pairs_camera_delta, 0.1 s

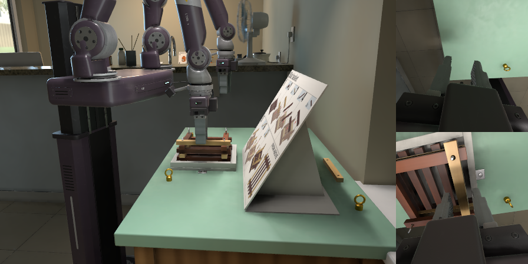R 11 16 945, 3 97 24, -12 25 -96, 36. L 110 -168 1324, 1 97 25, -37 23 -90, 36. Base. Camera 338, -2 -97 -25

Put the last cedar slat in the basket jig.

R: position x=-4 y=-29 z=-14 rotation rx=+0.0 ry=-0.5 rz=-0.1 | L: position x=+0 y=+0 z=+0 rotation rx=-0.1 ry=+0.1 rz=+0.0 | base forward=+0 left=+0 turn_left=+0.0
